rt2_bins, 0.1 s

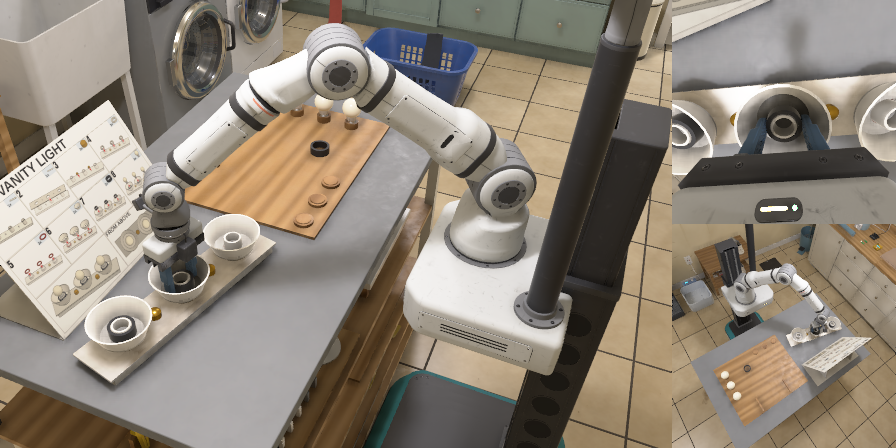R 580 320 68, 0 0 -100, -21 -98 0, 48. Base. Camera -62 1081 1015, 29 -71 -64, -92 -40 2

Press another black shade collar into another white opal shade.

0 128 128 126 128 128 128 166 128 128 128
